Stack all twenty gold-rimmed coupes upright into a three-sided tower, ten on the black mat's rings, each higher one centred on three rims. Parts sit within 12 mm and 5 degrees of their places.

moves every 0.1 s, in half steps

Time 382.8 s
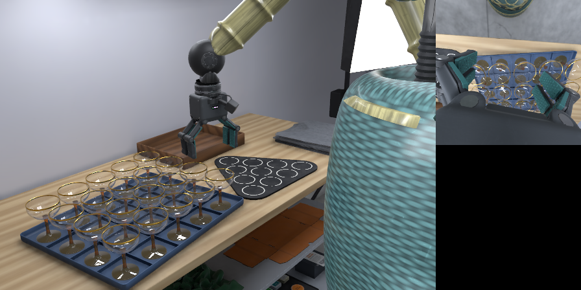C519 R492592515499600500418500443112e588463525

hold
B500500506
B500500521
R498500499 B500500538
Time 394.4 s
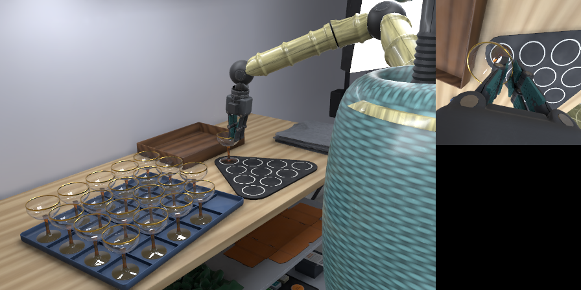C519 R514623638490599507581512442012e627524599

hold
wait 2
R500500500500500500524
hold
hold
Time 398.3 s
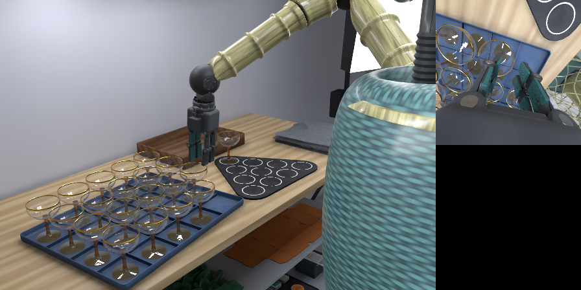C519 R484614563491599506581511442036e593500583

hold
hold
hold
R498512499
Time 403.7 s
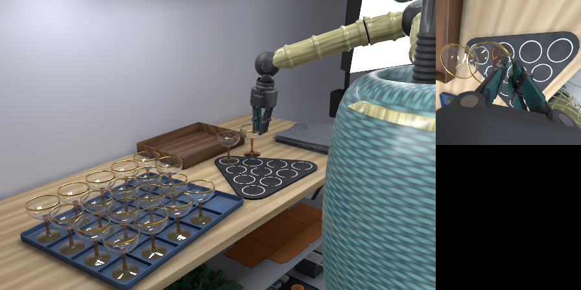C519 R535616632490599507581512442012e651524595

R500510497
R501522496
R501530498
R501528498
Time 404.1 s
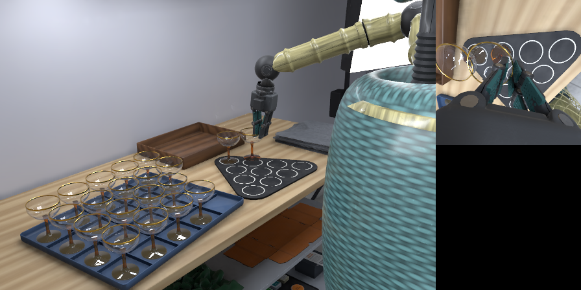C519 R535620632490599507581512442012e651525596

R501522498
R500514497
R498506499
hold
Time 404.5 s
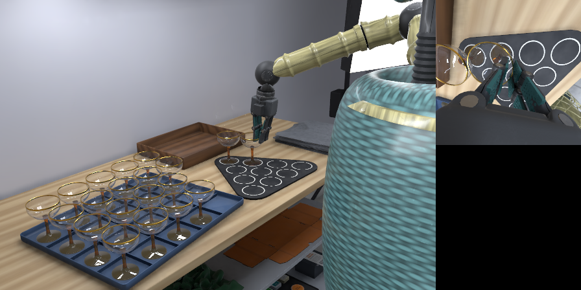C519 R535623632490599507581512442012e650525596

hold
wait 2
R501500498500500500524
hold
hold
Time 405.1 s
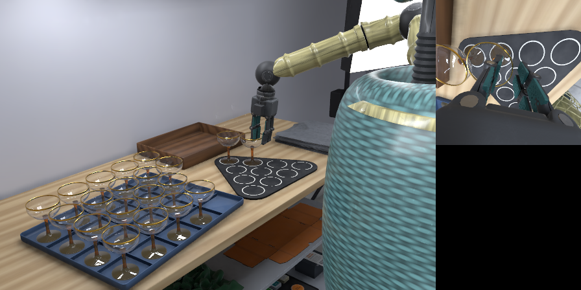C519 R536623632490599507581512442036e650526596

R498500499
hold
hold
hold
R498476499e506500499
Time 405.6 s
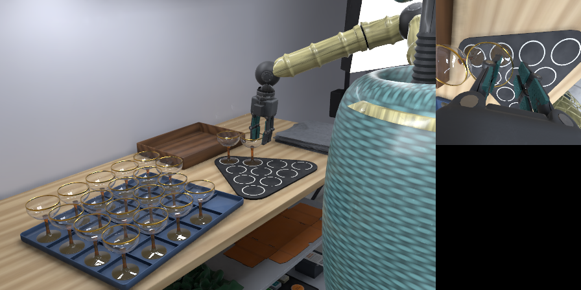C519 R535624632490599507581512442036e650526596

R495454497
R475438480
R452438461
R427456443e440462494
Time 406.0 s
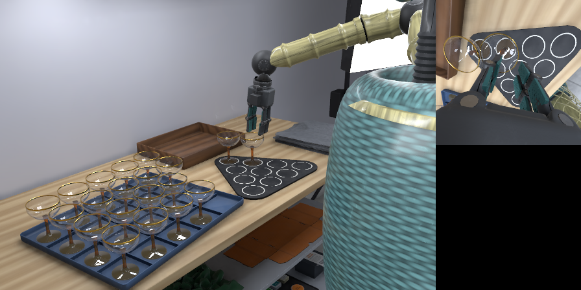C519 R530612628490599507581512442036e648520595

R416482435e422468499
R411496432e412470499
R409496431500500500500e412472496
R411496429e409476494
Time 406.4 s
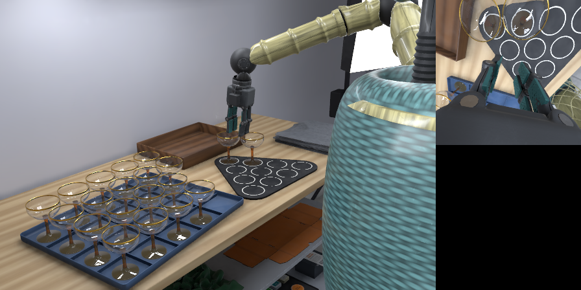C519 R512610614491599507581512442036e630514594

R412496430e409476490
R411496432e410480488
R411498432e409484487
R409496431500500500500e407486483
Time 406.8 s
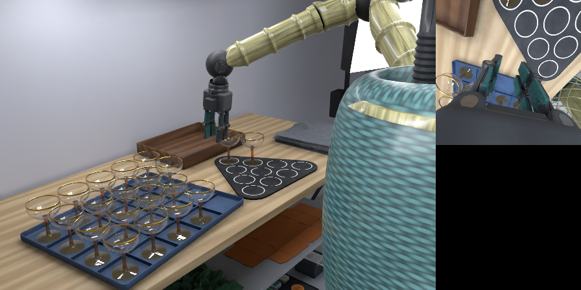C519 R493609599491599507581512442036e610509591

R411496432e407488478
R411498432e409490477
R416500435e411494476
R426508442e423500477
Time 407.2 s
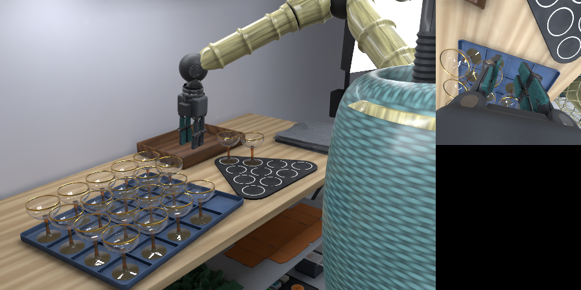C519 R474609584492599507581511442036e590506586

R440516453
R460522469
R479520485499500502500
R493514495
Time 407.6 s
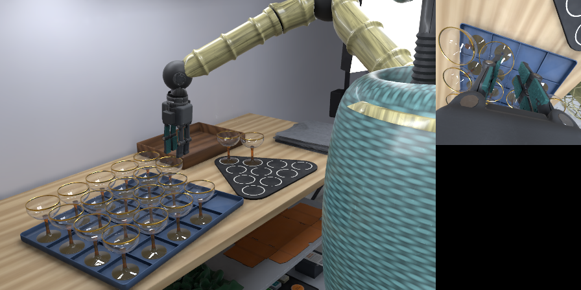C519 R464613577491599507581511442036e579508583

hold
hold
hold
R500514500
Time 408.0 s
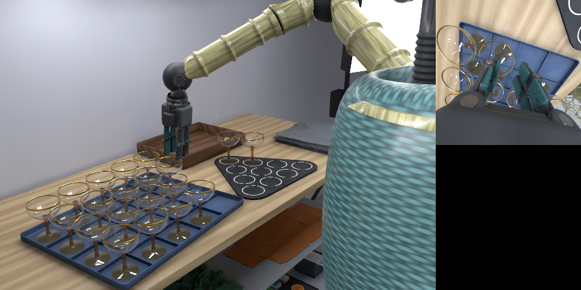C519 R464614577491599507581511442036e579508583

R500528500
R500540500
R500540500e489520509
R501534498
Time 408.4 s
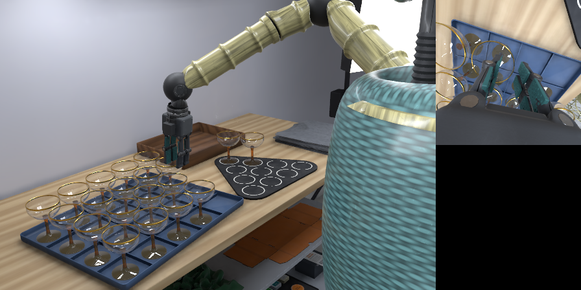C519 R464622577491599506581511442036e577511584

R502524501
R500512500
hold
hold
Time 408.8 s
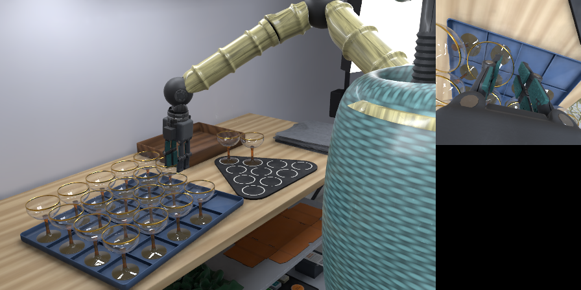C519 R464624577491599507581511442036e576512585

R500498500500500500464
hold
hold
hold
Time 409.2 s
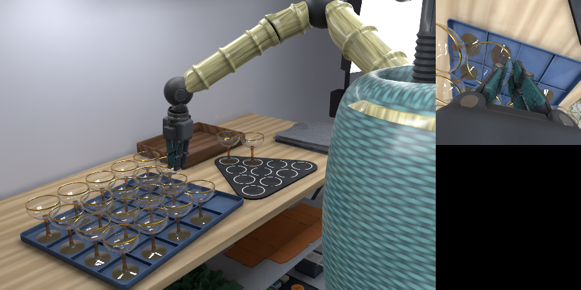C519 R464624577491599507581511442012e576512585

hold
R501500498
hold
hold
hold
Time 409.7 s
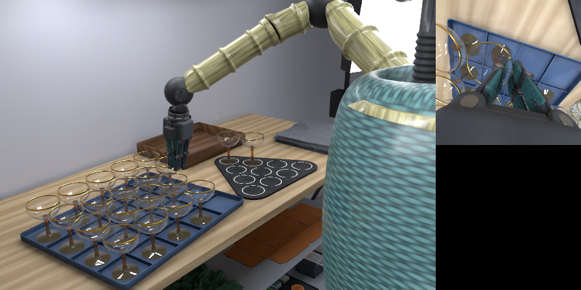C519 R464624577491599507581511442012e576512585

hold
hold
R500500500
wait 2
R500484500
R500462500
R503430502e526474494
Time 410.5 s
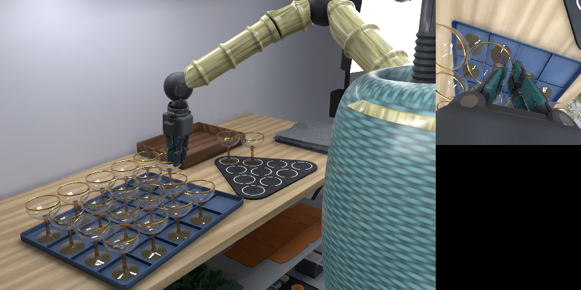C519 R464619577491599506581511442012e577511584

R513412506e538470495
R537420524e559472503
R564444545e580480512
R583472559e593494522
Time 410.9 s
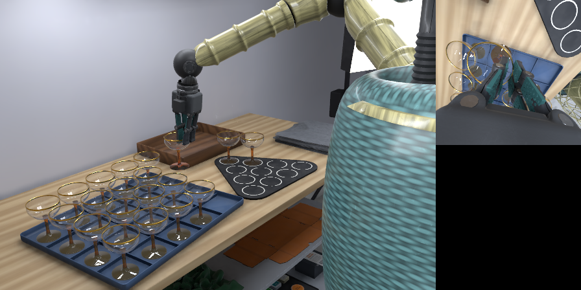C519 R474604584491599507581512442012e590505585

R592494563e596506527
R594506564e595512526
R592508563e595514521
R592506563e595518518
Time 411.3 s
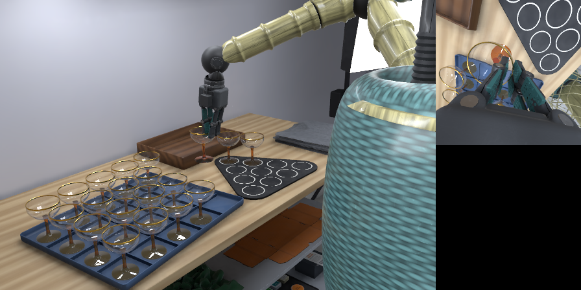C519 R492605596490599506581511442012e610507590

R592506563502500501500e594520516
R590508564e592522512
R586514561e585528511
R572526551e566530510
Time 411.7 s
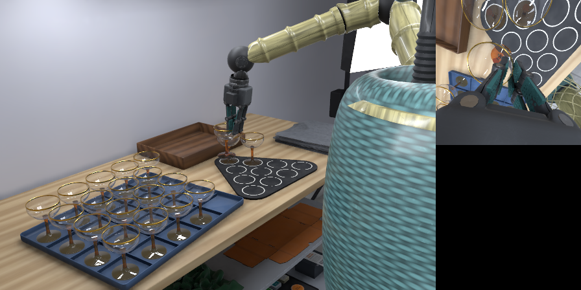C519 R513608612490599507581513442012e631513594

R553536535e546526508
R531540519e520520507
R511530508e505514506
R502516501
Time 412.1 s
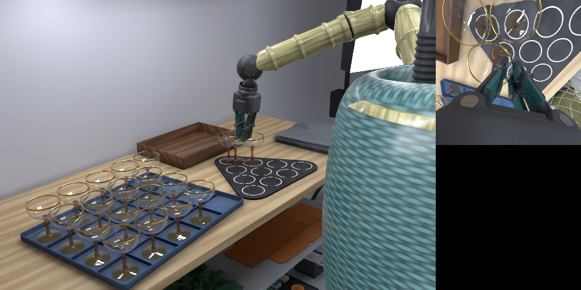C519 R519616616490599507581512442012e637517595

R501504498
hold
hold
R498510499
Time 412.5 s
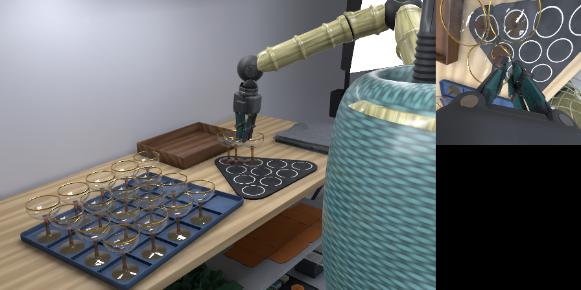C519 R519616616490599507581512442012e637518595

R498522499
R500528497
R500526497
R498520499
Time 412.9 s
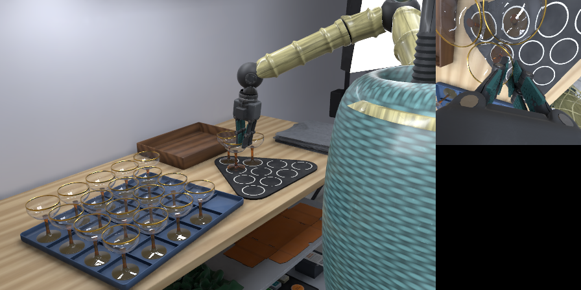C519 R519622615490599507581512442012e635519596

R498514499
hold
hold
hold
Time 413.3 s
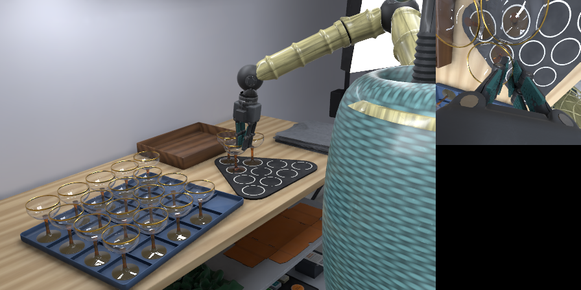C519 R519623615490599507581512442012e635519597

R500500500500500500524
hold
hold
hold
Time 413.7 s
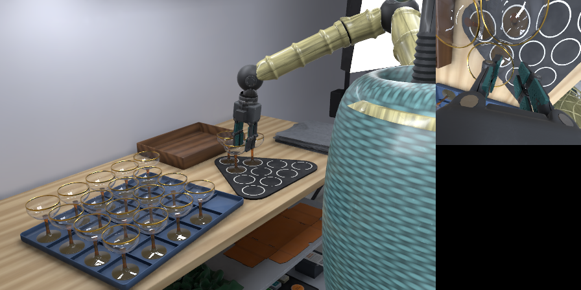C519 R519624616490599507581512442036e635519597

hold
hold
R500476497
R495454497e507488493
R469438488e486480492
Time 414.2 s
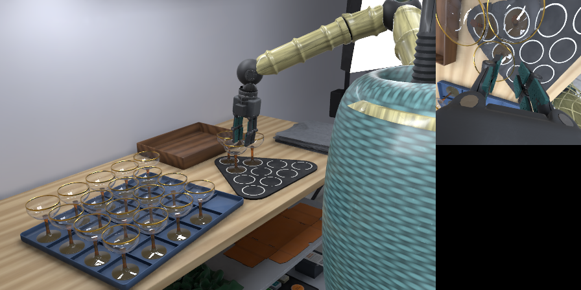C519 R518617615490599507581512442036e636518596

R441440480
R412460472
R397482466e398478491
R391496464e390490493
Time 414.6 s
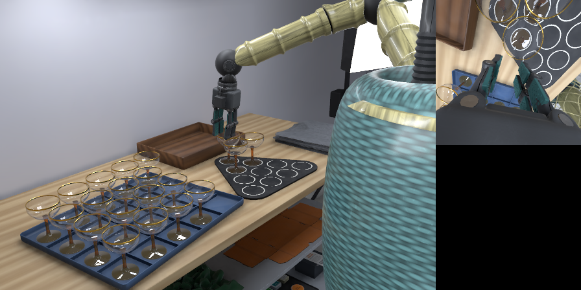C519 R499610609490599507581512442036e620512594

R392496465500500500500e392494490
R392496465e394496486
R391496464500500500500e394500484
R391496464e396504480
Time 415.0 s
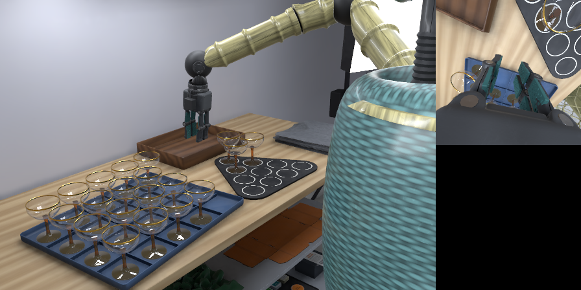C519 R476609601492599507581511442036e597511591

R391498464e399508477
R392500465e401512474
R397500466e404516473
R409508470
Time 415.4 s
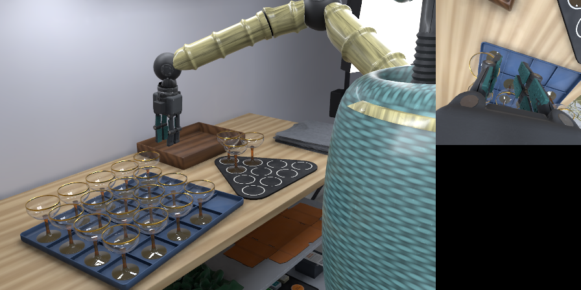C519 R453609594492599507581511442036e575514585

R426516477
R453522486
R476522493
R492514497
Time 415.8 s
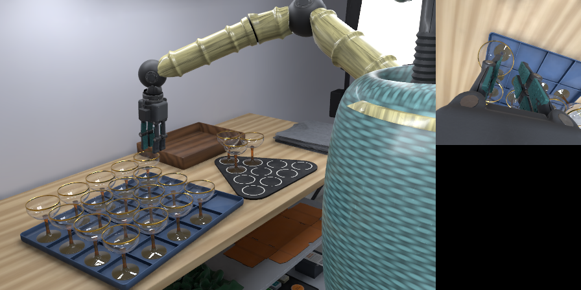C519 R445613591491599507581511442036e564518582

R498504499500500500500
hold
hold
R502512501
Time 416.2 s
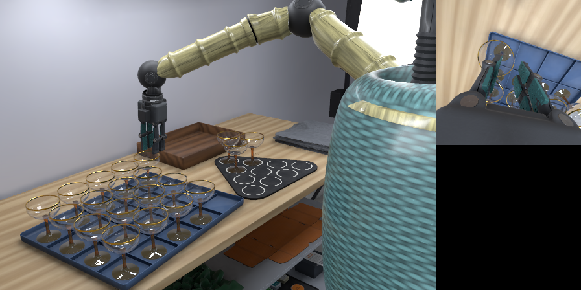C519 R444614591491599506581511442036e563518582

R500526503
R499540502
R500542500e496524509
R501534498
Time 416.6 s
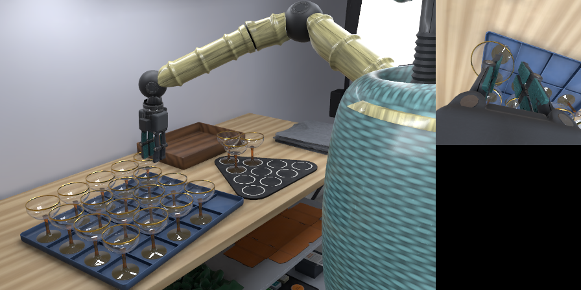C519 R444622591492599506581510442036e562521583

R502522501
R500512500
hold
hold
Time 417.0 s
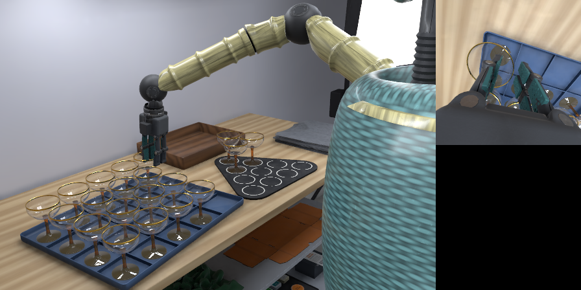C519 R444625591492599506581511442036e561523583

R501498498500500500464
hold
hold
hold
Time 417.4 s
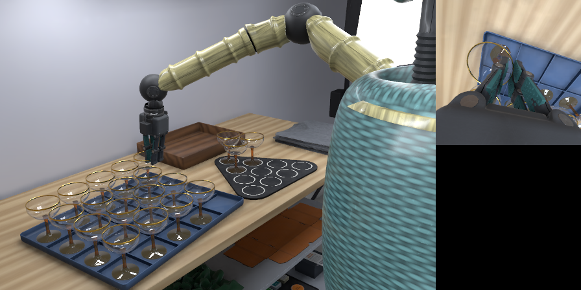C519 R445624591491599507581511442012e561523583

hold
hold
R500484500
R500462500
R503430500
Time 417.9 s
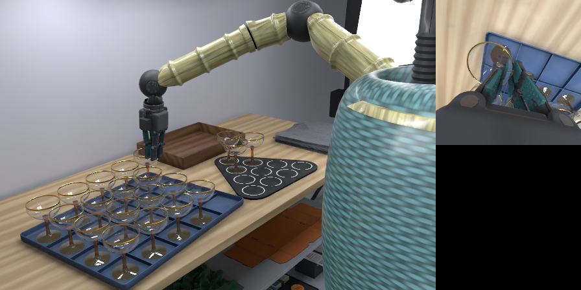C519 R445619592492599506581510442012e562521583

R512408501e530462496
R537408509
R568424521
R591448530
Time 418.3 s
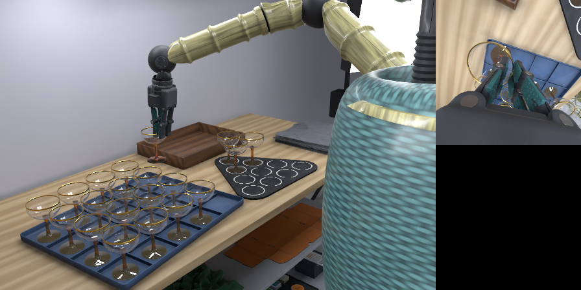C519 R455602594491599507581511442012e573512583

R603466531e605476525
R607478532500500500500
R609480533
R609478533e609490519
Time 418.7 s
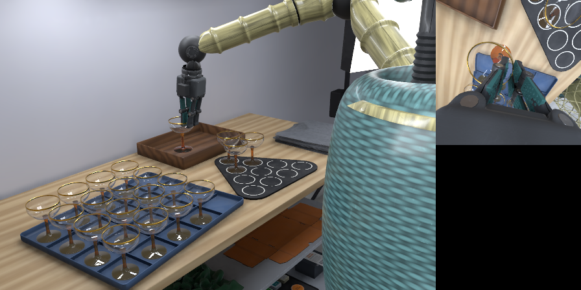C519 R477597602490599507581512442012e595507588

R608478530e610498517
R607480532
R609480533
R607478532e611508505
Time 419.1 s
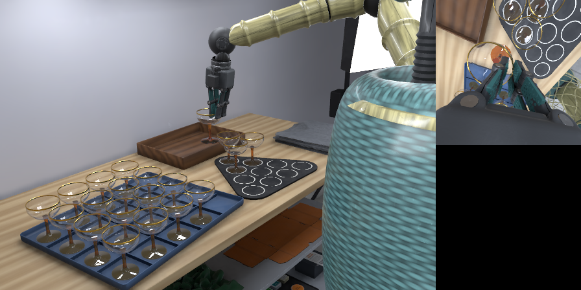C519 R500592609490599507581512442012e619506590

R608478530500500500500
R607478532
R609478533e608524496
R607478532e609532494
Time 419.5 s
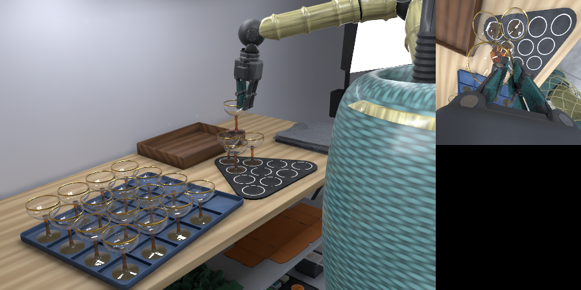C519 R523587616490599507581513442012e643510590

R607482532
R609488533
R606500531
R598526528e591564493
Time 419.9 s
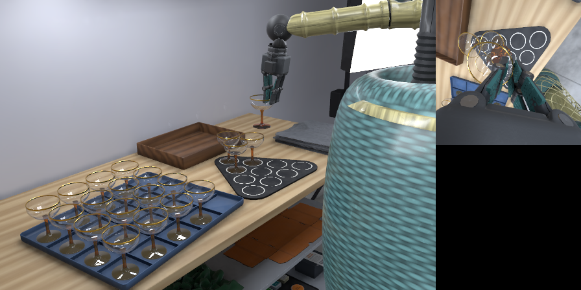C519 R546586623490599507581513442012e666519588

R586556524
R561584518
R535598510
R513594502
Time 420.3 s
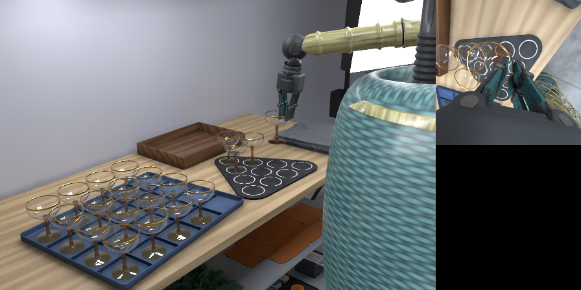C519 R558604626490599506581512442012e677532588

R503580500e502530511
R500558497502500501500
R500538497
R501516498
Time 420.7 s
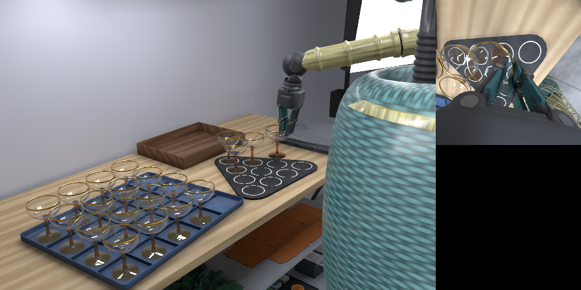C519 R558616626490599507581512442012e677536590

hold
hold
hold
hold
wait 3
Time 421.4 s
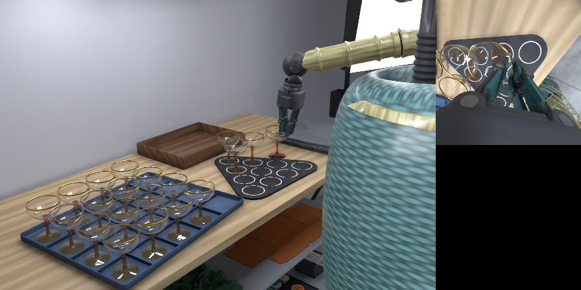C519 R558616626490599507581512442012e677536590

R498498499
hold
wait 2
R500510497
R501522496
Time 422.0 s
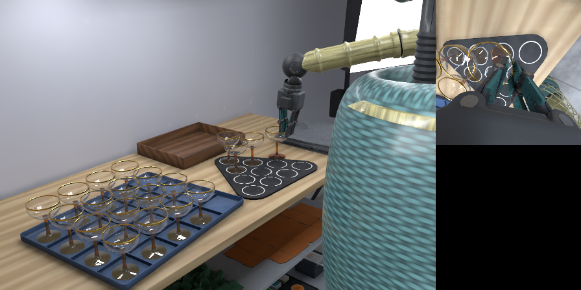C519 R558617626490599507581512442012e677536590

R501528496
R500528497
R500522497
R500514497
